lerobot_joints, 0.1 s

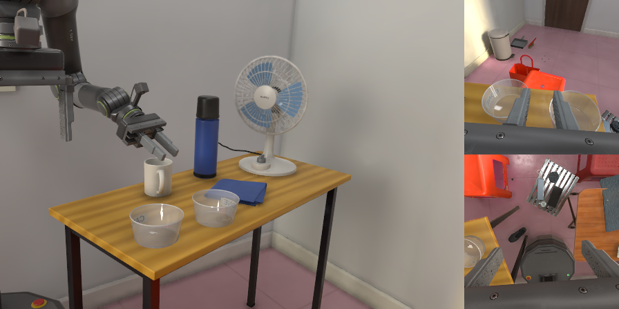R joints 53 -17 64 -6 -115 22, 599 3 290, 0 0 -100, 0 -100 0, 110. L joints -24 13 116 -10 -31 -157, 426 357 175, 87 20 -44, 20 -98 -5, 31. Torso joints 815. Camera 1199 -149 436, -71 65 -27, 66 75 6
{"right_j1.pos": 52.6, "right_j2.pos": -16.6, "right_j3.pos": 64.3, "right_j4.pos": -5.7, "right_j5.pos": -114.8, "right_j6.pos": 21.8, "right_grip.pos": 100, "left_j1.pos": -23.7, "left_j2.pos": 13.1, "left_j3.pos": 115.9, "left_j4.pos": -10.0, "left_j5.pos": -31.0, "left_j6.pos": -156.9, "left_grip.pos": 28, "t1.pos": 815.3}

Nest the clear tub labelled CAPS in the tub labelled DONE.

{"right_j1.pos": 52.6, "right_j2.pos": -16.6, "right_j3.pos": 64.3, "right_j4.pos": -5.7, "right_j5.pos": -114.7, "right_j6.pos": 21.8, "right_grip.pos": 100, "left_j1.pos": -19.5, "left_j2.pos": 10.2, "left_j3.pos": 108.4, "left_j4.pos": -8.1, "left_j5.pos": -31.9, "left_j6.pos": -154.4, "left_grip.pos": 18, "t1.pos": 815.3}
